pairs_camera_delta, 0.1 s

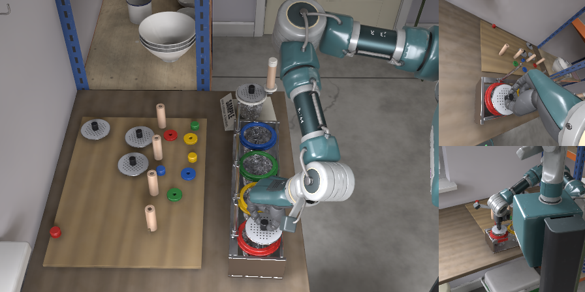R 93 159 1105, -1 68 74, -83 -42 38, 5, tips 15 33 124, 16 60 125, 6 45 62, -10 43 56, -22 41 51. Base. Camera 1047, 1 -68 -73

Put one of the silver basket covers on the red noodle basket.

position x=-8 y=+9 z=+9 rotation rx=+0.0 ry=-1.0 rz=-0.4 grip=-5 thumb thumb_x=+1 thumb_y=+11 thumb_z=-3 index index_x=+2 index_y=-11 index_z=-4 middle middle_x=+0 middle_y=+0 middle_z=+0 ring ring_x=+0 ring_y=+0 ring_z=+0 little little_x=+0 little_y=+0 little_z=+0 | base forward=+0 left=+0 turn_left=+0.0
